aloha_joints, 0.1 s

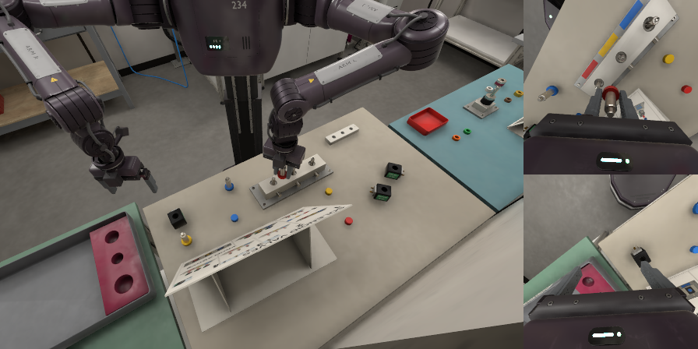R joints 113 57 -128 110 -68 5 139, 442 -292 1003, 0 0 -100, 0 100 0, 110. L joints 95 41 -112 120 -72 -7 143, 371 143 970, 0 1 -100, 42 91 1, 31. Torso joints 834. Base. Camera 844 86 1620, -58 -1 -81, 1 100 -2
[1.652, 0.710, -1.958, 2.101, -1.257, -0.114, 2.501, 0.28, 1.966, 1.000, -2.234, 1.913, -1.192, 0.090, 2.432, 1.00, 0.834, 0.000, 0.000, 0.000]

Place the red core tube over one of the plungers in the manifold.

[1.622, 0.638, -1.939, 2.097, -1.256, -0.131, 2.571, 0.00, 1.966, 0.999, -2.234, 1.913, -1.191, 0.090, 2.433, 1.00, 0.834, 0.000, 0.000, 0.000]
